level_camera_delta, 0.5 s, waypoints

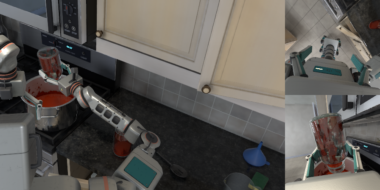R -354 831 1246, -74 -7 67, 67 -13 73, 95. L -363 747 789, 0 100 0, 98 0 18, 144. Camera 2115, 6 60 79, 99 -10 0

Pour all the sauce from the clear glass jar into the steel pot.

R524517533452498540480 L500500500
